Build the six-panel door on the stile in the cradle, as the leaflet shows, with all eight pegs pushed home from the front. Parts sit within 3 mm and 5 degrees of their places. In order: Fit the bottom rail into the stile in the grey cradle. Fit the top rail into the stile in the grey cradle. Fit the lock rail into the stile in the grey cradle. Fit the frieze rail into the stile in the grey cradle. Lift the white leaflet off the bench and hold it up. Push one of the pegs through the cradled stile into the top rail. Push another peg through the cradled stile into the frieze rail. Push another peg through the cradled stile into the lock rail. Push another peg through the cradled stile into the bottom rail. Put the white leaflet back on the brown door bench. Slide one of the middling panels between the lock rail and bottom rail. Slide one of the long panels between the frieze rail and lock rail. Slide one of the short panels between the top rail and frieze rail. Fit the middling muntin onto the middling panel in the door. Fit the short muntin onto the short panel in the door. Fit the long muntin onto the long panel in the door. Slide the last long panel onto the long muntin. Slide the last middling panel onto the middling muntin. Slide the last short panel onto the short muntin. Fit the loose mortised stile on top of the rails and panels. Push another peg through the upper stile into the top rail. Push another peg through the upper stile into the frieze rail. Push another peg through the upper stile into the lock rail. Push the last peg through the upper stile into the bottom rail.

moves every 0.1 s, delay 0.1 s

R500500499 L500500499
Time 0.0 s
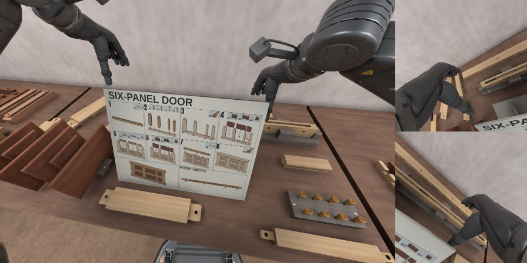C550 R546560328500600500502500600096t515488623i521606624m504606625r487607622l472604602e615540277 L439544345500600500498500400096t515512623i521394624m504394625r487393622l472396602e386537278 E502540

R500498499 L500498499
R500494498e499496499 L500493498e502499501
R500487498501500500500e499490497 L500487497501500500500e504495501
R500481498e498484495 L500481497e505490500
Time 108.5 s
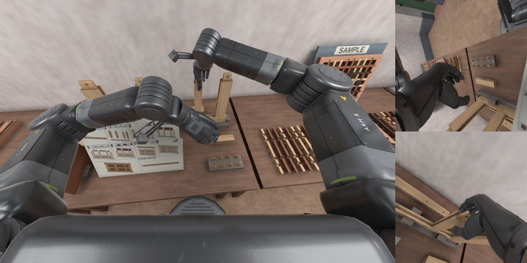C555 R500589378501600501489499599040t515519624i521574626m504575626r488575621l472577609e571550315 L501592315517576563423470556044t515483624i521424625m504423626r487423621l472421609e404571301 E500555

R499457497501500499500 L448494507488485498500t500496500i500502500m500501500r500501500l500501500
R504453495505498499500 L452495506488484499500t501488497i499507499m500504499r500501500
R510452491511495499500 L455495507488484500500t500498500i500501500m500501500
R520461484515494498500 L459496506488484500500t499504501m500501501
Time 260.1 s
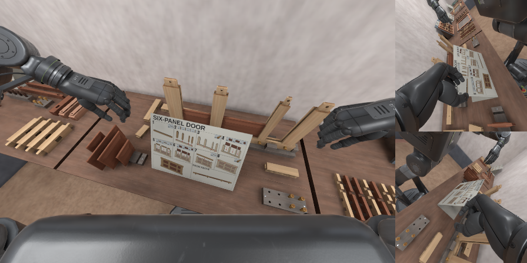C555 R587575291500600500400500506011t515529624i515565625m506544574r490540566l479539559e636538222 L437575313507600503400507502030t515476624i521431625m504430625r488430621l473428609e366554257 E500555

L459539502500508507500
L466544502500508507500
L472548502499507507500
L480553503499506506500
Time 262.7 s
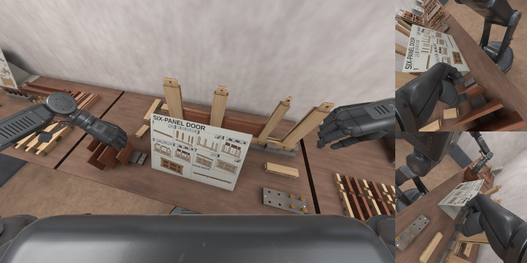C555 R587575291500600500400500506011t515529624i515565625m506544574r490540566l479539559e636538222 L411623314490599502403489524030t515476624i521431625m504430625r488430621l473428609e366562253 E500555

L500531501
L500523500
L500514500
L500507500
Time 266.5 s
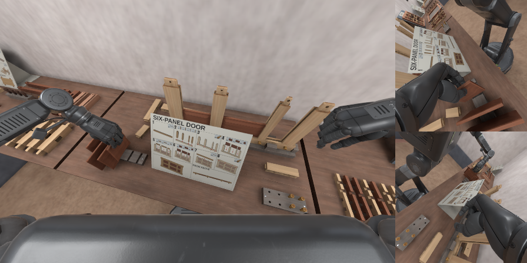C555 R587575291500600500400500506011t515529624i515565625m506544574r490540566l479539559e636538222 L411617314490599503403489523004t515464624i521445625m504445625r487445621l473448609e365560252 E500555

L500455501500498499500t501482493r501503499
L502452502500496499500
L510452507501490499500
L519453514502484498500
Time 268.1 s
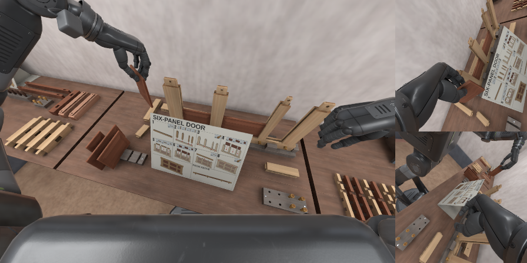C555 R587574291500600500400500506011t515529624i515565625m506544574r490540566l479539559e636538222 L457556342497600503420500441004t515464624i521445625m504445625r488446621l473448609e382548287 E500555

L547478520501481498500
L548479519500481498500
L549479518500480498500
L549480517500480498500
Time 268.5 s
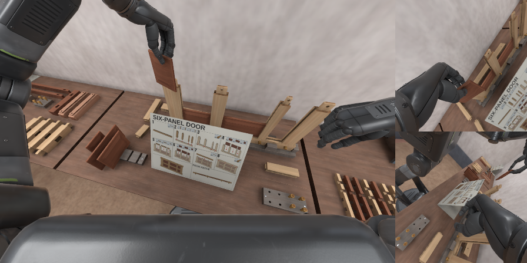C555 R587574291500600500400500506011t515529624i515565625m506544574r490540566l479539559e636538222 L477547351499600502439501421004t515464624i521445625m504445625r488446621l473448609e397538300 E500555

L551482516501480498500
L547484514500482499500
L531490509500488499500
hold
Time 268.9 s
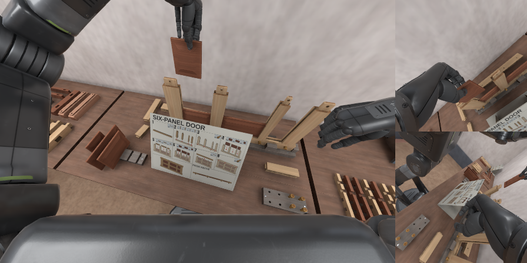C555 R587574291500600500400500506011t515529624i515565625m506544574r490540566l479539559e636538222 L494540357500600502460502409004t515464624i521445625m504445625r488446621l473448609e418528309 E500555

hold
hold
hold
hold
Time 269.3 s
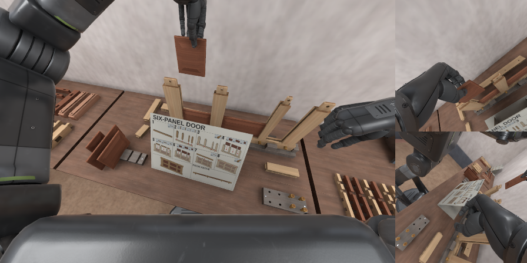C555 R587574291500600500400500506011t515529624i515565625m506544574r490540566l479539559e636538222 L498539358501600502464502407004t515464624i521445625m504445625r488446621l473448609e422526309 E500555

B500499499
B500496491
B500488476
B500480459
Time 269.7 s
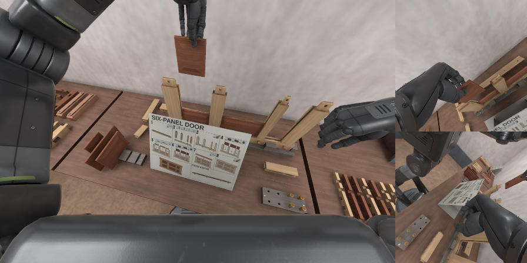C555 R587574291500600500400500506011t515529624i515565625m506544574r490540566l479539559e636538223 L498539358501600502464502407004t515464624i521445625m504445625r488446621l473448609e421527309 E500555

B499473446
B498468436
L501500499501500501500 B498465431
B498465431
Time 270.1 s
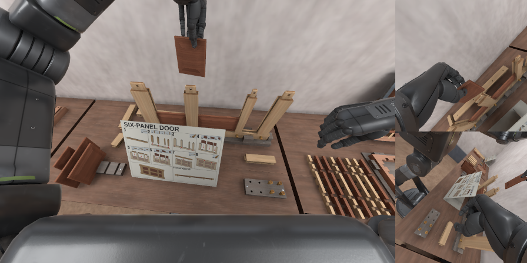C555 R587575291500600500400500506011t515529624i515565625m506544574r490540566l479539559e634538225 L498539358501600502464502407004t515464624i521445625m504445625r488446621l473448609e418527307 E500555

B499468434
B499473445
L497500499 B499480459
Lt500483494i499511496 B499487474
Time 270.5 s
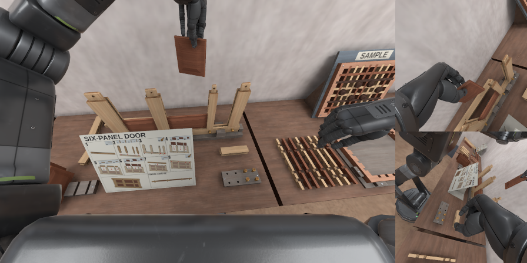C555 R586575291499600500400499506011t515529624i515565625m506544574r490540566l479539559e635538222 L497539358500600503463502407004t515464624i521445625m504445625r488446621l473448609e421526309 E500555

hold
hold
hold
hold
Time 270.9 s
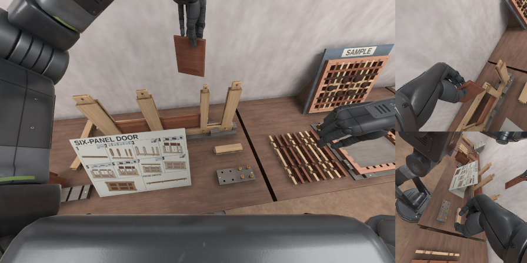C555 R586574291499600500400499506011t515529624i515565625m506544574r490540566l479539559e636539222 L497539358500600503464503407004t515465624i521445625m504446625r488446621l473448609e421527309 E500555

hold
hold
hold
hold
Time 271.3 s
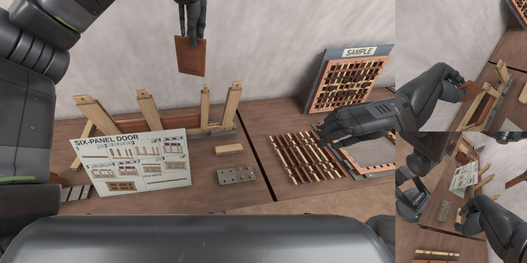C555 R587575291499600500400499506011t515529624i515565625m506544574r490540566l479539559e636538222 L498539358500600503464503407004t515465624i521446625m504446625r488446621l473448609e421526309 E500555

R499500501 L518496505500493500500
R500499501 L539491509499485499500
R502500501 L552491510499482499500
L550494509499481500500
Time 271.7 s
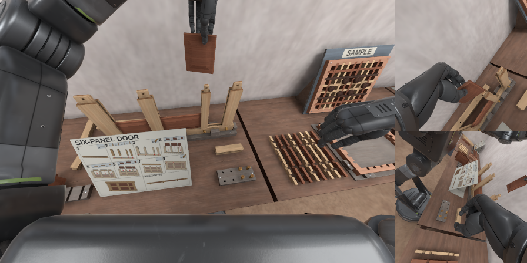C555 R587574291500600500400500506011t515529624i515565625m506544574r490540566l479539559e636539222 L508537360501600501476502403004t515465624i521446625m504446625r488446621l473448609e431524310 E500555

L545502507499481500500e559484493
L538510505500482500500e550485489
L524523503500487500500e528491492
L510532501500493500500e508497498
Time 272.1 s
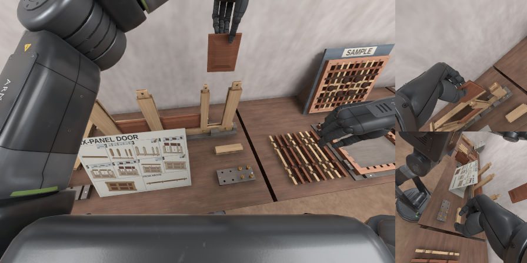C555 R587574291500600500400500506011t515529624i515565625m506544574r490540566l479539559e636539223 L525539363500600500501500400004t515465624i521446625m504446625r488446621l473448609e454517309 E500555

L501525501e497502501
R498500500 L498511501e498501500
hold
hold
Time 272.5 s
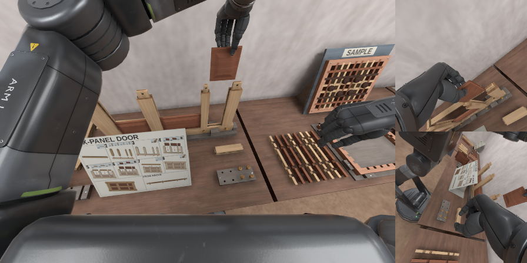C555 R587574291500600500400500506011t515529624i515565625m506544574r490540566l479539559e636539222 L527547364500600500505500400004t515465624i521446625m504446625r488446621l473448609e456517308 E500555

hold
hold
hold
hold
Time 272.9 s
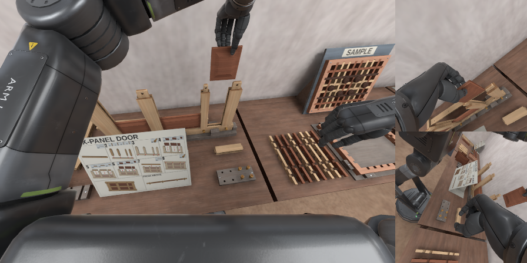C555 R587574291500600500400500506011t515529624i515565625m506544574r490540566l479539559e636539223 L527547364500600500505500400004t515465624i521446625m504446625r488446621l473448609e456516308 E500555

hold
R498500499 L498500499
hold
hold
L498500499
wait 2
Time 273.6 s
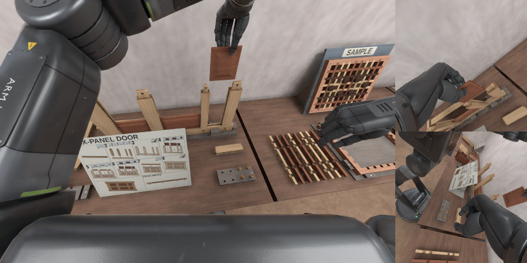C555 R587574291500600500400500506011t515529624i515565625m506544574r490540566l479539559e636539223 L526547364500600500505500400004t515465624i521446625m504446625r488446621l473448609e456516308 E500555

L498505500502496501500
L498510499503494502500
L499516499
L499518499500498501500
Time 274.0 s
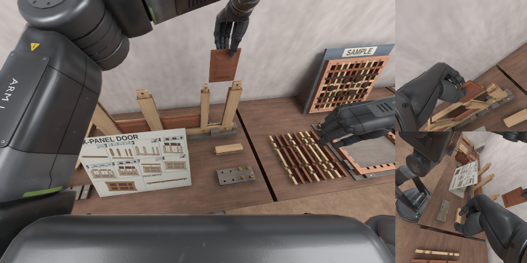C555 R587574291500600500400500506011t515529624i515565625m506544574r490540566l479539559e636539223 L526549364499600503510503400004t515465624i521446625m504446625r488446621l473448609e456517308 E500555

R498500500 L498518500500499500500
R498500500500500499500 L498517500
L498511500
hold
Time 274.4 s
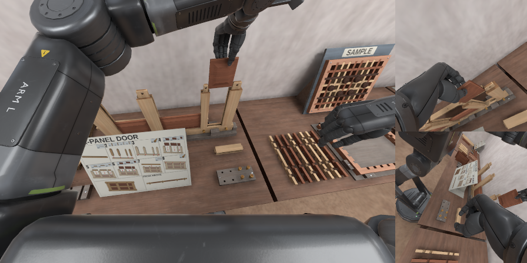C555 R587574291500600500400500506011t515529624i515565625m506544574r490540566l479539559e636539223 L526556364498600503511503401004t515465624i521446625m504446625r488446621l473448609e455520310 E500555

hold
hold
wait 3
L496501499501501497500
L494502499501501494500
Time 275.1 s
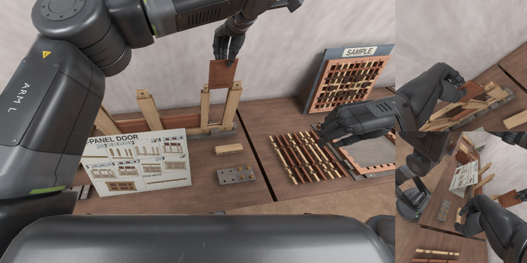C555 R587574291500600500400500506011t515529624i515565625m506544574r490540566l479539559e636539223 L526557364498600503511503401004t515465624i521446625m504446625r488446621l473448609e455520310 E500555

L493504499
L496506499
L499505499
hold
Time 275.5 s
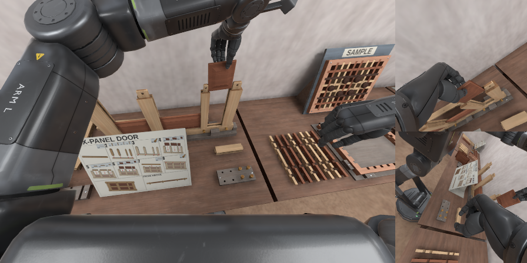C555 R587574291500600500400500506011t515529624i515565625m506544574r490540566l479539559e636539223 L525559363504600504510503401004t515465624i521446625m504446625r488446621l473448609e451522311 E500555

L500502500500500502500
L501503500500500503500
L503504500500500504500
L503504500499500504500
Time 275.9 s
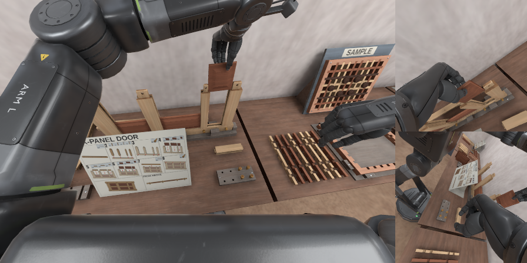C555 R587574291500600500400500506011t515529624i515565625m506544574r490540566l479539559e636539223 L525560363501600503510503401004t515465624i521446625m504446625r488446621l473448609e452522311 E500555

L501506500
L499506500e501500500
L498505500e499499500
hold
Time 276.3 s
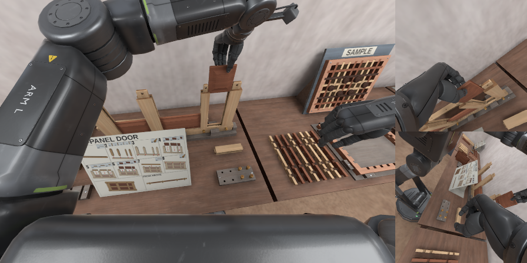C555 R587574291500600500400500506011t515529624i515565625m506544574r490540566l479539559e636539223 L526562364498600502510503400004t515465624i521446625m504446625r488446621l473448609e454523311 E500555

hold
hold
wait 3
L499516500500501499500
L499531500501502499500
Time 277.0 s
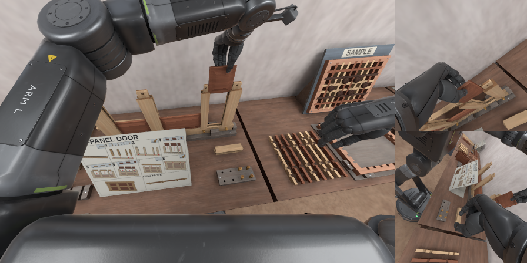C555 R587574291500600500400500506011t515529624i515565625m506544574r490540566l479539559e636539223 L526562364498600502510503400004t515465624i521446625m504446625r488446621l473448609e454523311 E500555

L499540500t501483494i499511495
L499539500
L499540500e499526506
L499539500e498527505
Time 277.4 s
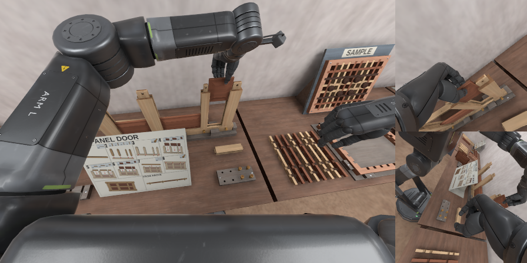C555 R587574291500600500400500506011t515529624i515565625m506544574r490540566l479539559e636539223 L526574364499600503508503400004t515465624i522446625m504446625r488446621l473448609e453530313 E500555

L499538499e499525504
L499539499e499528503
L499539499e500532503
L499539500e500531501
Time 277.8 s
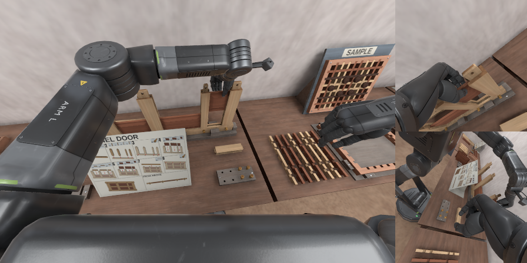C555 R587574291500600500400500506011t515529624i515565625m506544574r490540566l479539559e636539223 L526592364499600503508503400004t515465624i522446625m504446625r488446621l473448609e452541315 E500555

Re500497499 L499538500e501533500
L499540500e503533499
L499541499e501534497
L500535500e503531496
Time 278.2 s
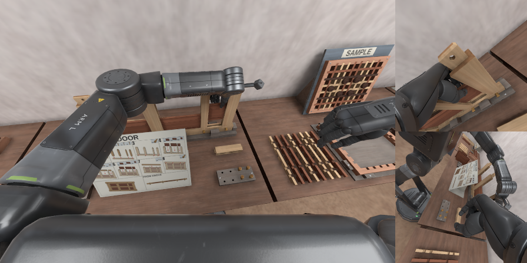C555 R587574291500600500400500506011t515529624i515565625m506544574r490540566l479539559e636539223 L526608364499600503508503400004t515465624i522446625m504446625r488447621l473448609e452555315 E500555

L499528499e502525496
L499518499
L499510500
L499508500
